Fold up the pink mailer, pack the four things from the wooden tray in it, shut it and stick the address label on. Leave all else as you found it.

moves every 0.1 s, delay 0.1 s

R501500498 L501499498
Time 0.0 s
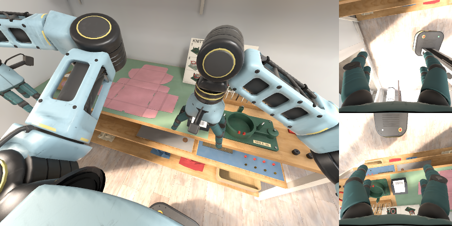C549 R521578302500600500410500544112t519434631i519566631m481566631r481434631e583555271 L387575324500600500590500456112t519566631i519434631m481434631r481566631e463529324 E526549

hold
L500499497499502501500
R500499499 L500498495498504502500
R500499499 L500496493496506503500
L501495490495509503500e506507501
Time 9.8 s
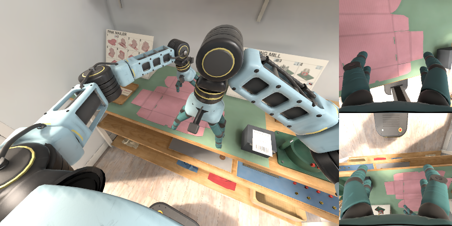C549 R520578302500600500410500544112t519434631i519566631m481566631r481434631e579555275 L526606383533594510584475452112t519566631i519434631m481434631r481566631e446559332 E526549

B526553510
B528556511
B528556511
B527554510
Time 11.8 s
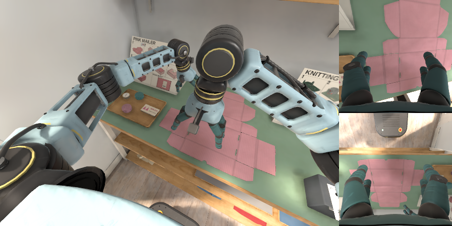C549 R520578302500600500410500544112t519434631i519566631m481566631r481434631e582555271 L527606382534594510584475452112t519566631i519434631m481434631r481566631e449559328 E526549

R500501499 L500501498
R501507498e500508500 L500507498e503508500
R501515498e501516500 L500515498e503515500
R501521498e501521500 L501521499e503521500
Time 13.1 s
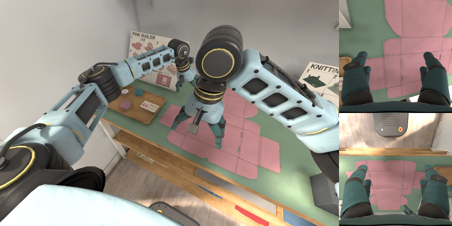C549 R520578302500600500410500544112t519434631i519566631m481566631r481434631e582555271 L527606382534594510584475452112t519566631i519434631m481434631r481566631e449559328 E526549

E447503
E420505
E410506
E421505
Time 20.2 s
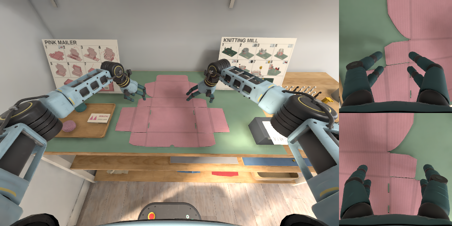C551 R542627381486596524599514503112t519434631i519566631m481566631r481434631e582564298 L457626382526592528597475492052t519533631i519466631m481465631r481535631e414567295 E500551

R500520499 L500520499
R500524499 L501524499
R500521498 L501521498i500499500
R499512495 L502512495
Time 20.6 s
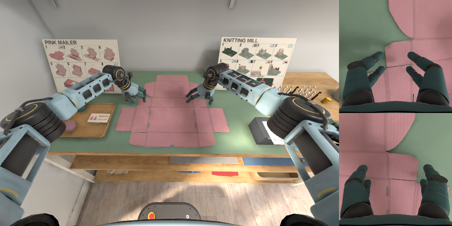C551 R542633381486596524599514503112t519434631i519566631m481566631r481434631e580567298 L457632382526593527596475492049t519533631i519468631m481467631r481533631e416570295 E500551

R497505488 L503505488
R495500474 L502500474
R494500461 L499499462499500500500
R494499454 L497499454
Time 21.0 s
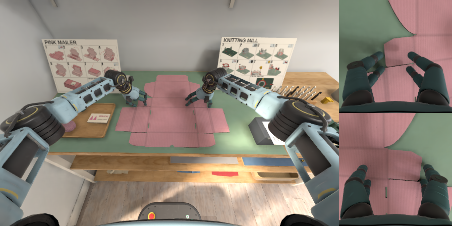C551 R541635376486596524599514503112t519434631i519566631m481567631r481434631e586568295 L457634377526593528597476492049t519533631i519467631m481467631r481533631e409571292 E500551

R495499452 L496499452498500500500
R496500452 L496500452
R496500453 L496500454497500500500
R496500453 L496500454
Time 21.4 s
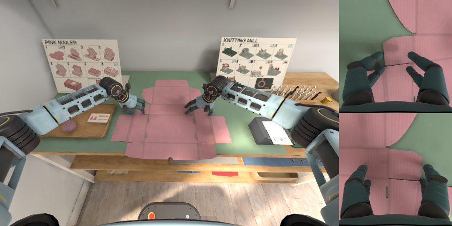C551 R539635361486596525599514503112t519434631i519566631m481567631r481434631e598568289 L456634361525593527597476492049t519533631i519467631m481467631r481533631e397570284 E500551

R496500453 L496500454497500500500
R495500453499500500500 L495500453497500500500
R495498457 L495498457497500499500
R495490471m500499501 L496489470497499498500
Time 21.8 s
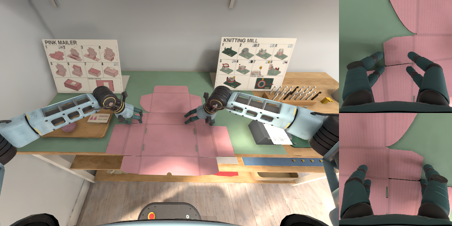C551 R537635345486596525599514503112t519434631i519566631m481567631r481434631e605568284 L455634346525594525597476493049t519533631i519467631m481467631r481533631e389569275 E500551

R491484484498500499500 L495480482495495496500t500493500i500507500m500507500r500493500
R479485489495500498500m500499500 L488477482490484490500t500488500i500512500m500512500r500488500
R464491485492501496500 L480479475484473482500t500488500i500512500m500512500r500488500
R452497479490501495500 L474482465479464476500t500488500i500512500m500513500r500487500
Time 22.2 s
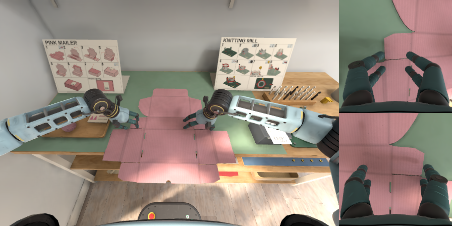C551 R533631338487597522599512502112t519434631i519566631m481566632r481434631e602567286 L452629338530593521595469506035t519525631i519474631m481474631r481526631e383566268 E500551

R445500475489501494500m500501500 L471483459476460473500t500496498i500506498m500507498r500493498
R444502473489500494500m500501500 L473485455473458472500t500487495i500519493m500520493r500480493
R446504474489500494500 L476487453471459472500t500496499i500506498m500506498r500494498
R452509477490500495500 L480490450469460472500t500488496i500517493m500517493r500483493
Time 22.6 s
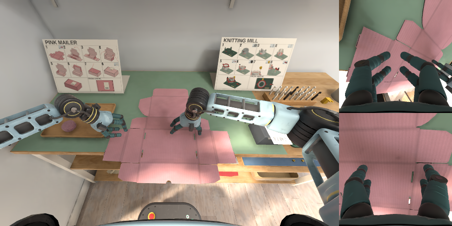C551 R515631330495599509600505500112t519434631i519566631m481566631r481434631e586569296 L444623324550585515567451556010t519513629i519488628m481488629r481512629e375558250 E500551

R461515481492501496500 L484492448468461472500t500505503i500494503m500494503r500506503
R476518487 L487495446466463472500t500497500i500506499m500507499r500493499
R490517494498500499500 L491497444465464471500t500506503i500491505m500492504r500508504e500475457
R498511498 L495500444466466470500
